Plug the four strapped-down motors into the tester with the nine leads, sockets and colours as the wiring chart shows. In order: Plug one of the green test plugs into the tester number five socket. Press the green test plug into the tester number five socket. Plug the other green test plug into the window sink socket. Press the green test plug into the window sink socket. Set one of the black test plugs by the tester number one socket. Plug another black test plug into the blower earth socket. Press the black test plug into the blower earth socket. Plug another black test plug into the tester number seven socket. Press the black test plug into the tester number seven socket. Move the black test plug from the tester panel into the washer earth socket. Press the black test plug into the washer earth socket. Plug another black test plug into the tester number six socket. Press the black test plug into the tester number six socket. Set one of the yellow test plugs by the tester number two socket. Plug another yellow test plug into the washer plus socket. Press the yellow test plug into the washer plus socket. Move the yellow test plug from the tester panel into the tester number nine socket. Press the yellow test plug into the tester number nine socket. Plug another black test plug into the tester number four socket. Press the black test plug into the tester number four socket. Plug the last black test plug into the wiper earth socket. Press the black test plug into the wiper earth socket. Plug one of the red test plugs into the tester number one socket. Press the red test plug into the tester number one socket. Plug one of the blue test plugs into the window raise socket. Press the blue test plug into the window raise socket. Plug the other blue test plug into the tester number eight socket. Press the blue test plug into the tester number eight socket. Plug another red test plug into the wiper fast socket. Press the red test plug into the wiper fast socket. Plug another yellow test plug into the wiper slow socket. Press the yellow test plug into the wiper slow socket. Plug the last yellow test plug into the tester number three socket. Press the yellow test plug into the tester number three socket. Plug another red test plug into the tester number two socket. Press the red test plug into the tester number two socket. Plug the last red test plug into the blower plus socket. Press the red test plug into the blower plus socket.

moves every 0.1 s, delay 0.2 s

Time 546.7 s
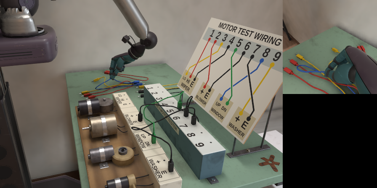C526 R467606522458584464434500575000t515544625i516553626m506544570r490540562l479539556e460493521

Rm500500497l500500498
Rm500500497r499501497
R499499499500501500500m500500497l500501498
Rm500500497
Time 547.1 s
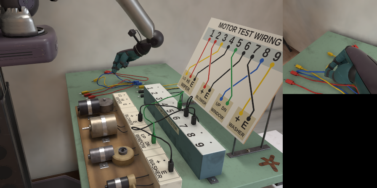C526 R469602523449577462441500581000t515544625i516554626m506544566r491540559l479539553e461495520

R500497498m500501498r500501499
R499487498499502502500r500502499l500501499
R498474497497504504500m500501499
R496467497496505506500
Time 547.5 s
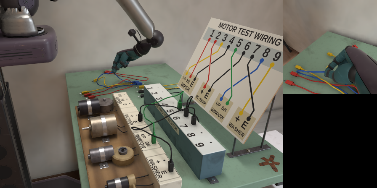C526 R469602523448577462441500581000t515544625i516554626m506545563r490541557l479540551e461494520

R494466496496505506500r500501499l500501500
R495476497498504504500
hold
hold
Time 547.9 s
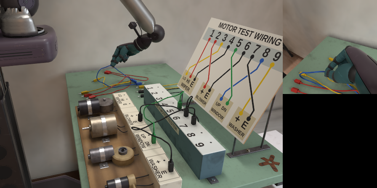C526 R467591523442572462446500584000t515544625i516554626m506545563r490543556l478542551e460488519

hold
hold
R508495501499500502500
R516491504498500503500
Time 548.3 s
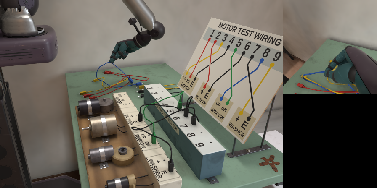C526 R467590523440571463447500585000t515544625i516554626m506545563r490543556l478542551e459487518

R522486507497500504500
R522483507497500505500
R519481507498500505500
R515482505498500504500
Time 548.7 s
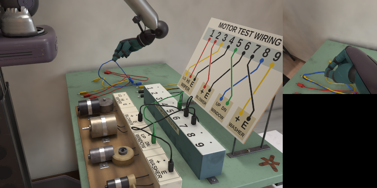C526 R472586524438568461447500585000t515544625i516554626m506545563r490543556l478542551e462490517

R509487503
R504492501499500501500
hold
hold
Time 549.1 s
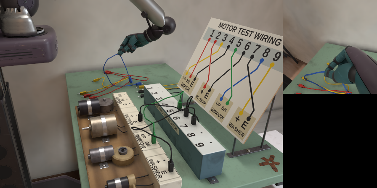C526 R477581527435565460447500585000t515544625i516554626m506545563r490543556l478542551e463491516

hold
R509492502
R518484505
R521475507
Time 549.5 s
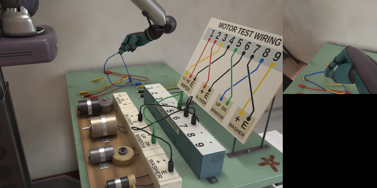C526 R477580527435564459447500585000t515544625i516554626m506545563r490543556l478542551e463491516

R516473506
R509479503
hold
hold
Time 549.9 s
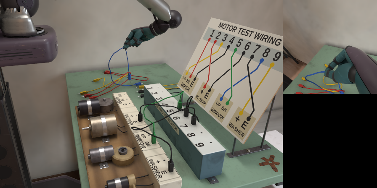C526 R483573529435564459447500585000t515544625i516554626m506545563r490543556l478542551e464490515

R499498499
R499499499
hold
hold
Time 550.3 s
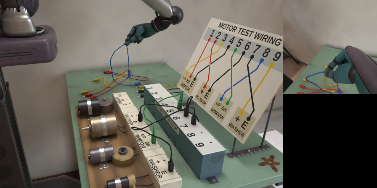C526 R484571529435564459447500585000t515544625i516554626m506545563r490543556l478542551e464489514

R504499489
R509499480
R513499473
R513499471e512503486
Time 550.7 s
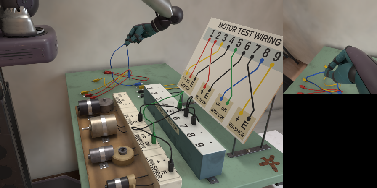C526 R485571528435564459447500585000t515544625i516554626m506545563r490543556l478542551e465490513

R513499472
R511499474
R508499482
hold
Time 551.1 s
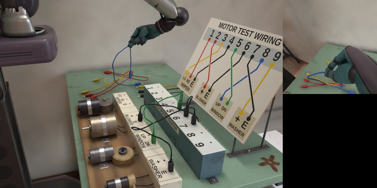C526 R489571519435564460447500585000t515544625i516554626m506545563r490543556l478542551e469490509

hold
hold
hold
hold
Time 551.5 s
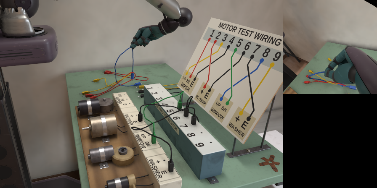C526 R491571516435564460447500585000t515544625i516554626m506545563r490543556l478542551e469491508

hold
hold
hold
hold
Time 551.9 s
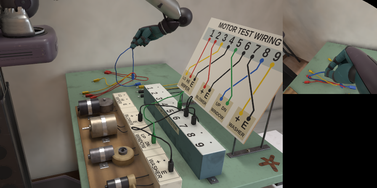C526 R491571516435564459447500585000t515544625i516554626m506545563r490543556l478542551e469491508

hold
R500498499500508500500
R500497499500516500500e505489485
R501496499500522500500e506483478
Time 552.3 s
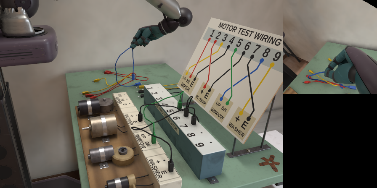C526 R491571516434564461449500586000t515544625i516554626m506545563r490543556l478542551e469490508

R500495500501523500500e504481478
R500495501501523500500e501482482
R500495501500523500500
R499495500500524500500
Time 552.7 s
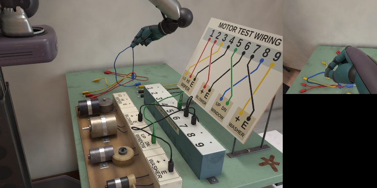C526 R491570517426564479473500596000t515544625i516554626m506545563r490543556l478542551e471484501

R500495500500524500500
R499495500500524500500
R499496500500523500500
R499496500500523500500
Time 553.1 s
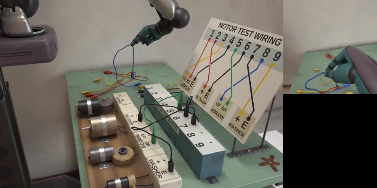C526 R491569518423564500500500600000t515544625i516554626m506545563r490543556l478542551e469478497

R499496500500524500500
R499495500500524500500
R498495500500523499500
R498497500500516499500
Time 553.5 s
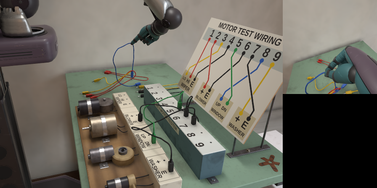C526 R491567520426564521528500596000t515544625i516554626m506545563r490543556l478542551e466472495

hold
R499499499
hold
R499499499
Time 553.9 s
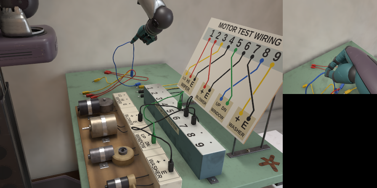C526 R491567520430564531541500591000t515544625i516554626m506545563r490543556l478542551e464468493

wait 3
R499499500
hold
hold
R497488500
R496478500
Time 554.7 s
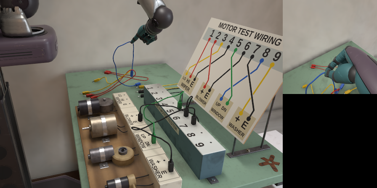C526 R491567521430565531541500591000t515544625i516554626m506545563r490543556l478542551e464468494

R496469500
R496469500
R497477500
hold
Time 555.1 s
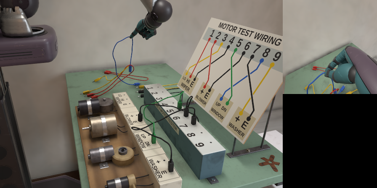C526 R490558521430565531541500591000t515544625i516554626m506545563r490543556l478542551e459463493

hold
hold
hold
hold
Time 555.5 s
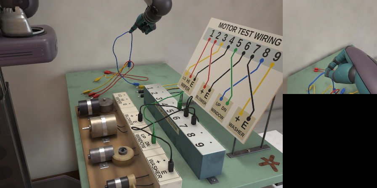C526 R490555521430565531541500591000t515544625i516554626m506545563r490543556l478542551e458461492

hold
R501490511500500498500
R502480522499500496500
R500469527498500494500
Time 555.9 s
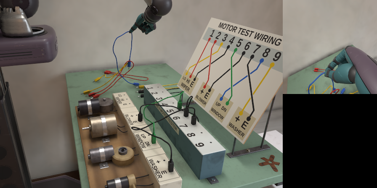C526 R490555522431565531541500591000t515544625i516554626m506545563r490543556l478542551e457461492

R497466523497500494500
R496473514
hold
R499495501500500499500
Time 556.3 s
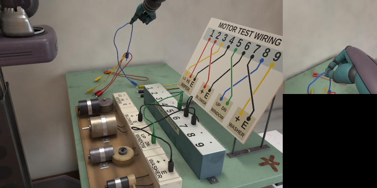C526 R490545530435570529541500591000t515544625i516554626m506545563r490543556l478542551e448454494

hold
hold
hold
hold
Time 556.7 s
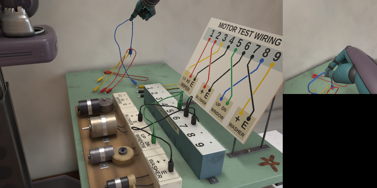C526 R490544531435570529541500591000t515544625i516554626m506545563r490543556l478542551e447453493

hold
R499499498
hold
hold
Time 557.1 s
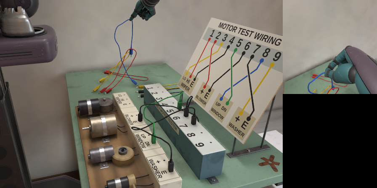C526 R490544531435570529541500591000t515544625i516554626m506545563r490543556l478542551e447453493

hold
hold
hold
hold
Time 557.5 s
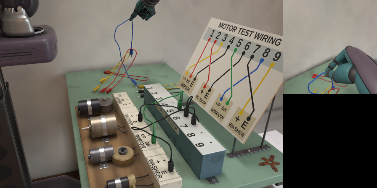C526 R489544530435570529541500591000t515544625i516554626m506545563r490543556l478542551e447453493

hold
hold
hold
R498500503500492500500
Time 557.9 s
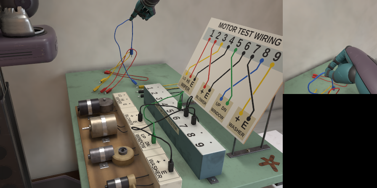C526 R489544530435570529541500591000t515544625i516554626m506545563r490543556l478542551e447453493

R496500507500484500500
R495500511500477500500
R494499512500476500500
R493499511500475500500
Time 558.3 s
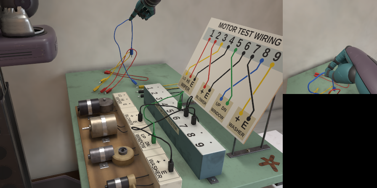C526 R488544532432571519527500596000t515544625i516554626m506545563r490543556l478542551e450456495

R491498511500475500500
R490499511500475500500
R490498510500476500500
R490499509500476500500
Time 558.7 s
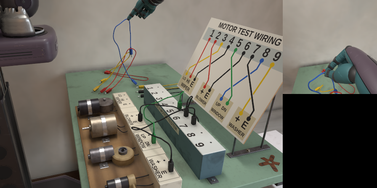C526 R486544536429571498498500600000t515544625i516554626m506545563r490543556l478542551e453461500

R489498508500476500500
R489498508500475500500
R488498508500475500500
R487498507500475501500
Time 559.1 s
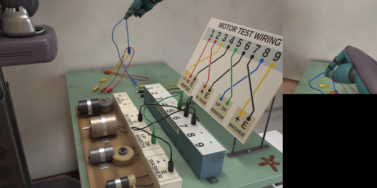C526 R483544538433571478469500595000t515544625i516554626m506545563r490543556l478542551e454466505

R487498506500476501500
R487497505501476500500
R487497505501477500500
R490498503500483500500
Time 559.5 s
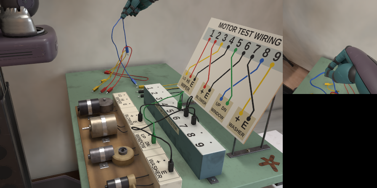C526 R479543540442571460443500582000t515544625i516554626m506545563r490543556l478542551e454470510

hold
hold
hold
hold
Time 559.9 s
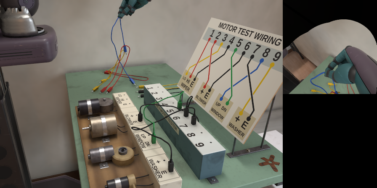C526 R477543541448570452432500573000t515544625i516554626m506545563r490543556l478542551e453471513

hold
hold
hold
hold
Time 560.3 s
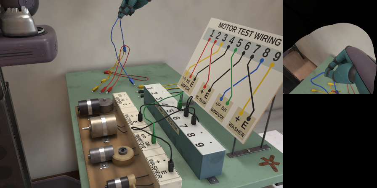C526 R477543541448570452432500573000t515544625i516554626m506545563r490543556l478542551e453471513

hold
hold
R506506507503506496500
R513514516506512492500
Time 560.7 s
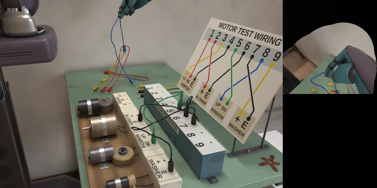C526 R477543541448570452432500573000t515544625i516554626m506545563r490543556l478542551e453471513

R518520522508517489500
R519523523509518488500
R518525523509518487500
R518526523508519486500
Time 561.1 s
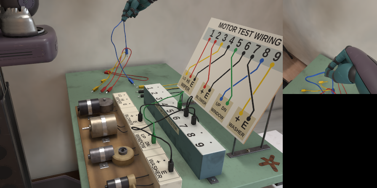C526 R482549548449579466444500583000t515544625i516554626m506545563r490543556l478542551e454472512

R518527523507519486500
R517528522506519486500
R516529522505518485500
R515530521505518485500
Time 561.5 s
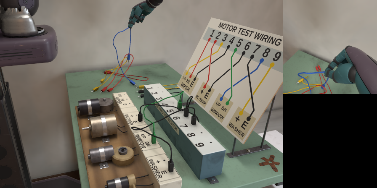C526 R488559557456588483464500593000t515545625i516554626m506545563r490543556l478542551e453471512

R515530520504518485500
R514529518503517485500
R509520512502513489500
Re498498500
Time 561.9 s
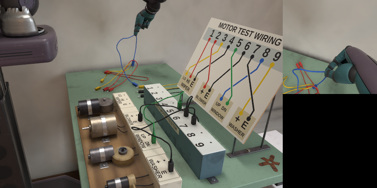C526 R494570565469595495484500599000t515545625i516554626m506545563r490543556l478542551e451471515

R501502500
hold
hold
hold
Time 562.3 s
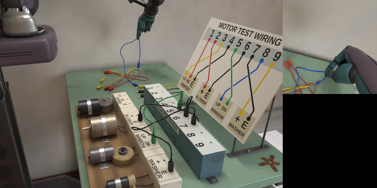C526 R496572567474597497490500600000t515545625i516554626m506545563r490543556l478542551e450470514

hold
hold
hold
hold
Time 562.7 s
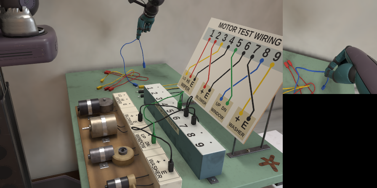C526 R496573567474597497490500599000t515545625i516554626m506545563r490543556l478542551e450470514

hold
hold
hold
hold
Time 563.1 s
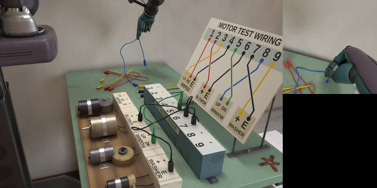C526 R496573567474597497490500599000t515545625i516554626m506545563r490543556l478542551e450470514

hold
hold
hold
hold
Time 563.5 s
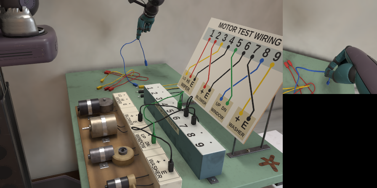C526 R496573567474597497490500599000t515545625i516554626m506545563r490543556l478542551e450470514

hold
hold
hold
hold
